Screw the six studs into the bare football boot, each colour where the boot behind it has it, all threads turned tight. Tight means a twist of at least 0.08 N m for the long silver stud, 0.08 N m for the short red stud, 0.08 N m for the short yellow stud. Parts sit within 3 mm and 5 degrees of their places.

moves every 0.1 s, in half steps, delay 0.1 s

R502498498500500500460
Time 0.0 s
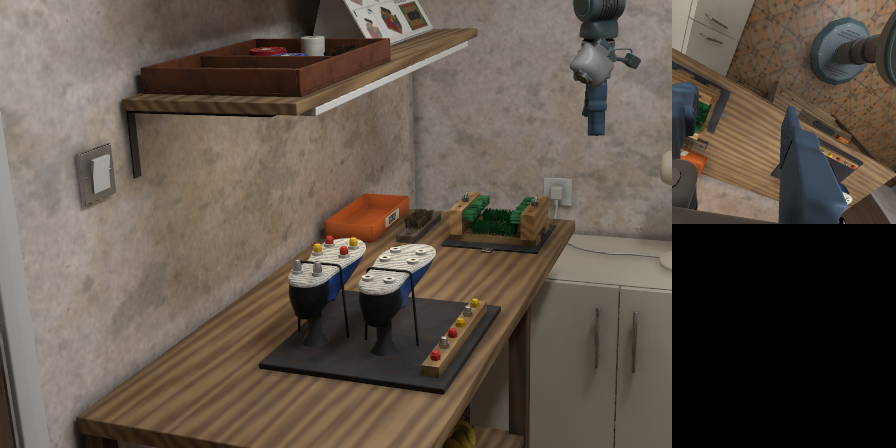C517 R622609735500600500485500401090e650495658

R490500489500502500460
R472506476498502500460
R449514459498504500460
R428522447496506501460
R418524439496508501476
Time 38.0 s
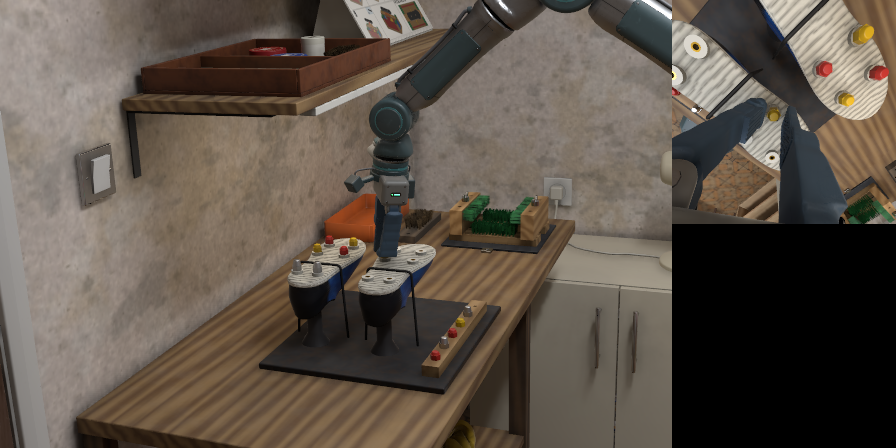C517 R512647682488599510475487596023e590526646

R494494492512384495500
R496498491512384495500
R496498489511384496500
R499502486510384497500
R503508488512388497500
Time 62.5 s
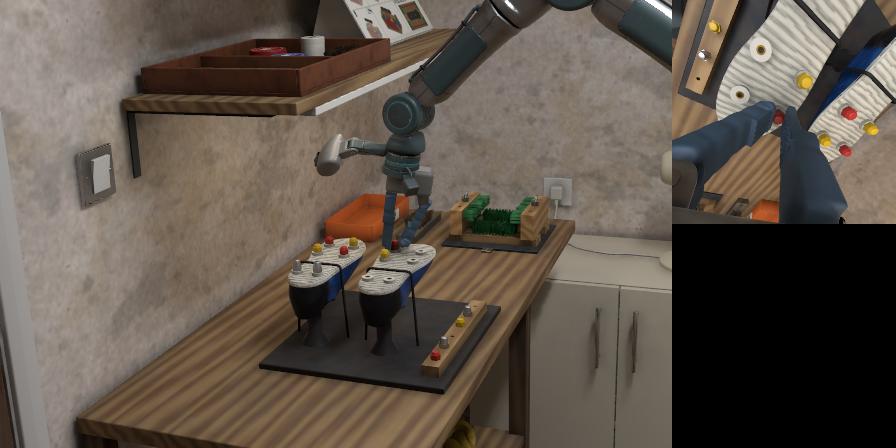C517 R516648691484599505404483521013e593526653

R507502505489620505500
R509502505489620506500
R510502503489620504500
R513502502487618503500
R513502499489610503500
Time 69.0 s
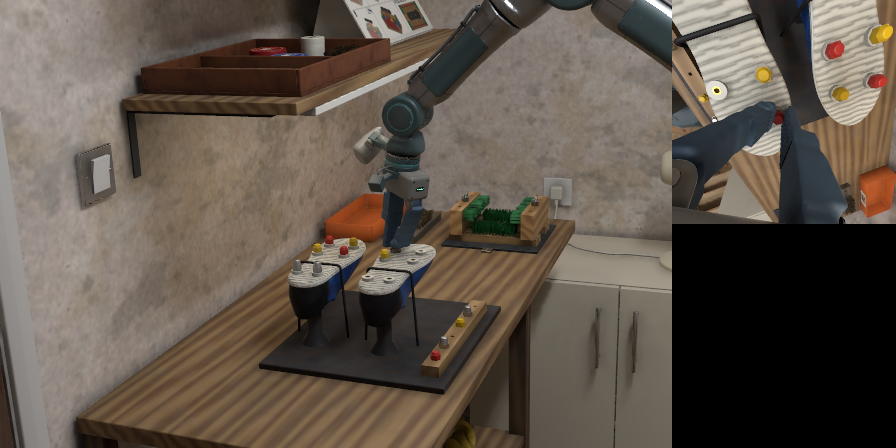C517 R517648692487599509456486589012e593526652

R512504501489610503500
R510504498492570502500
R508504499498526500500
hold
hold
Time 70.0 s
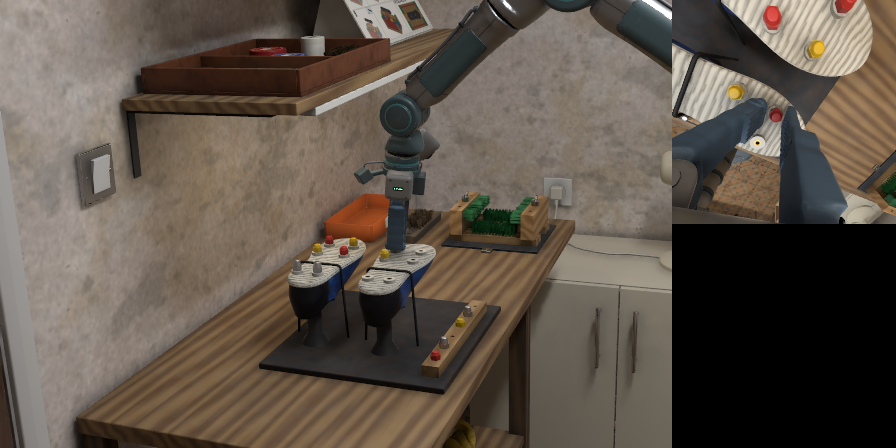C517 R519648693491599510510491599023e592527652

R492482497510400497500
R494488494510386496500
R494494492511384496500
R494498490512382497500
R495498486511382496500
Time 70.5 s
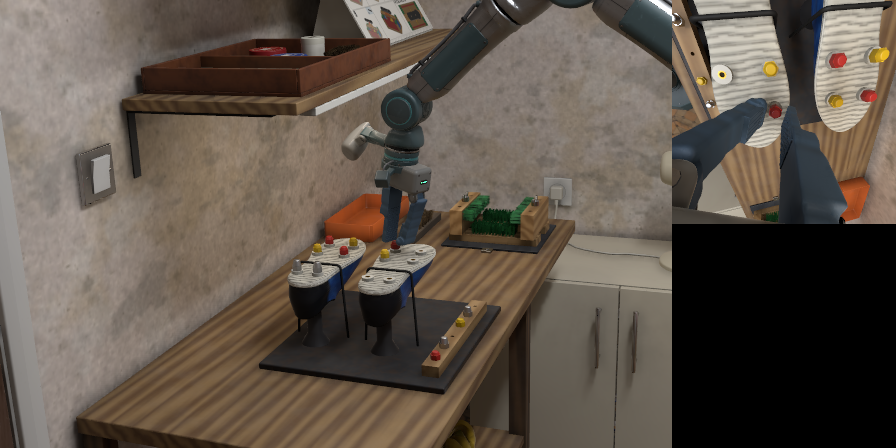C517 R516646692485599508424484563023e593525652

R498498486510384497500
R502496487512384496500
R505496488512384497500
R506498488510384496500
R508498489509382496500
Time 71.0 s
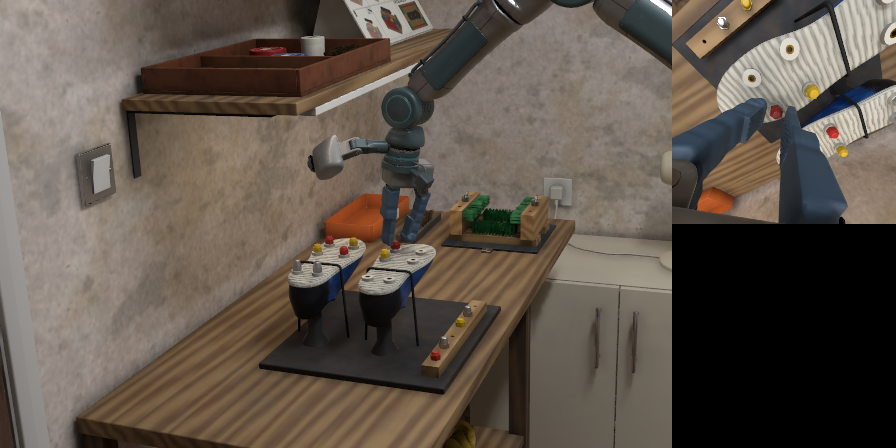C517 R516646689484599502410487458023e594525652

R509498489511382496500
R512498492511384496500
R512498493511384494500
R514498496510384493500
R512498500511384494500
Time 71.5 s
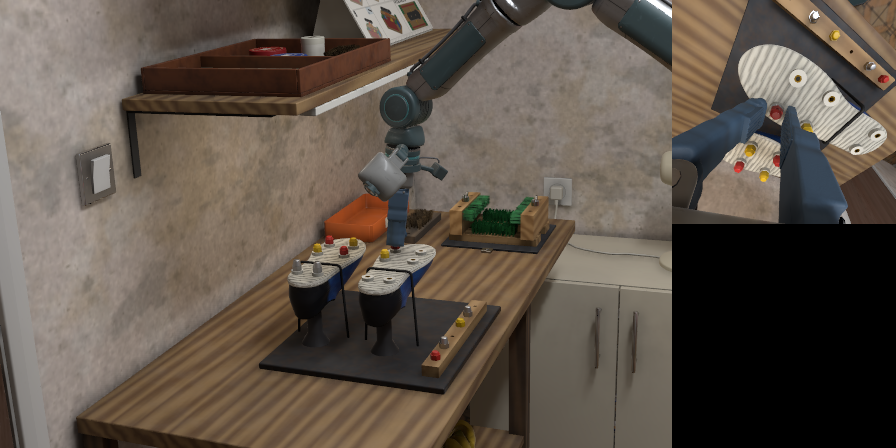C517 R518646688489599498498498400023e593526653

R512498503512384495500
R511498504512382496500
R511496505510384495500
R508498509511384495500
R505502509513384494500
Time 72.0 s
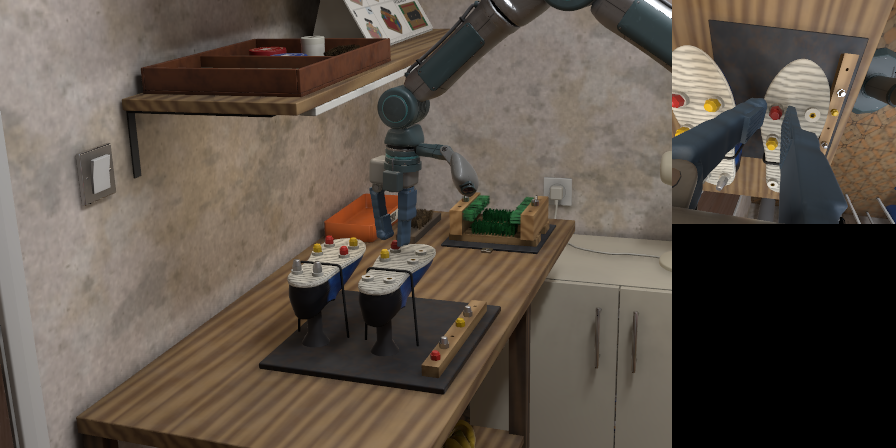C517 R521646689494600500583505445023e593526653

R503506508513388496500
R498510504510414497500
R496512502506444497500
R498508500504472499500
hold
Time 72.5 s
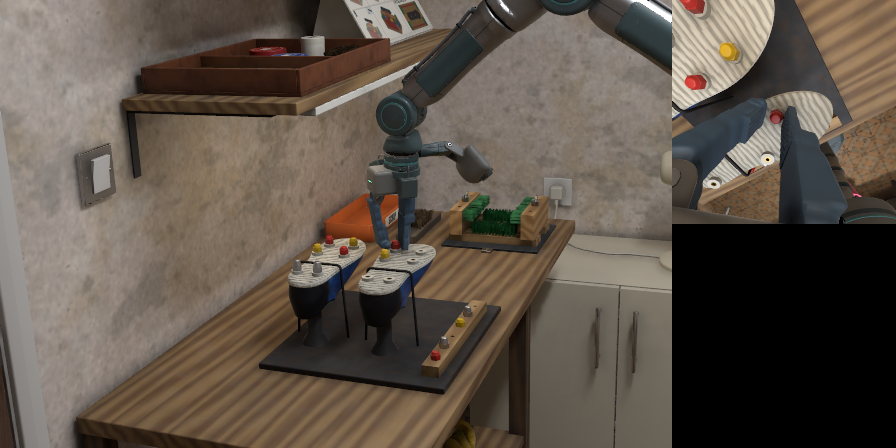C517 R520649691496600505595503530023e591528653

hold
R501502496500508500487
R501502496498518499500
R502502494496540501500
R504504493493564502500
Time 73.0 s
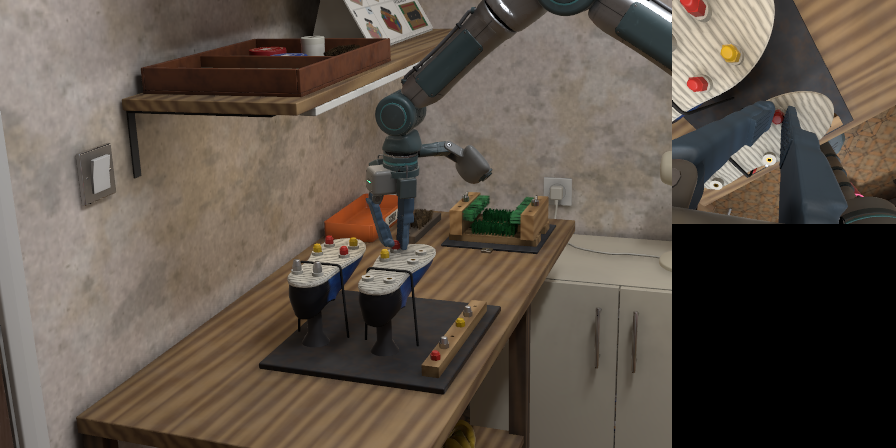C517 R520648691496600506597503525013e591528652

R504504491491590504496
R503504490490610505500
R501502490488618505500
R499502490487620506500
R497502490488620507500
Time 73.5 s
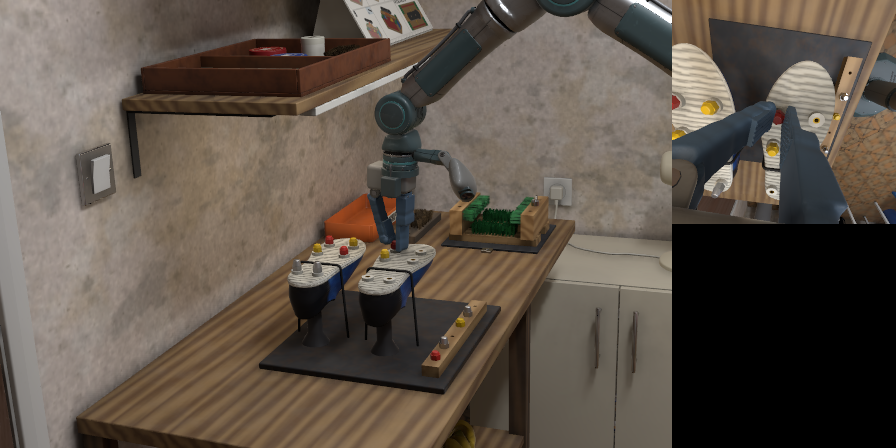C517 R520648689495600502584505447012e591528653

R495502494487620507500
R493502496488620507500
R492502497489620507500
R494502499487618507500
R494502503487618508500
